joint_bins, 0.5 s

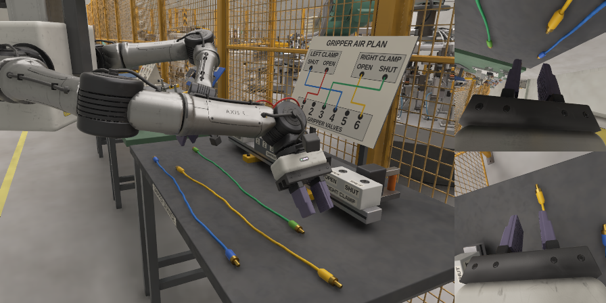R joints 86 37 -98 65 50 -79 -77, 714 -405 111, 35 -55 -76, -90 -43 -10, 28. L joints 99 8 -113 100 115 -97 38, 392 42 110, -34 48 -81, -75 -66 -7, 28. Torso joints 290. Base. Camera 589 -998 409, -6 95 -31, 100 7 0

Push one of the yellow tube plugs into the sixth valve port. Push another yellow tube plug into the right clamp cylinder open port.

120 127 116 104 111 154 102 77 114 107 119 106 138 118 111 77 126 128 128 128
